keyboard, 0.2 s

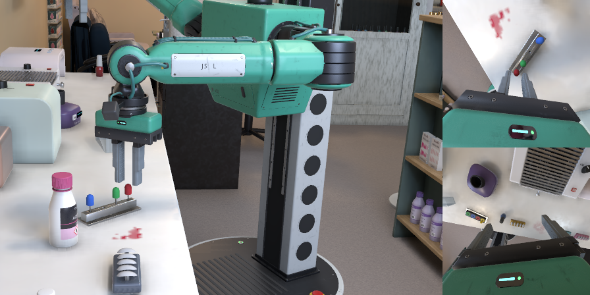R -418 157 1815, 0 100 0, -54 0 84, 110. L -150 372 1046, 1 100 0, -94 1 35, 25. Base. Camera 1218, 1 28 96, 100 -5 0

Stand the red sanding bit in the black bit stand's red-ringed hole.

L> a1 f13
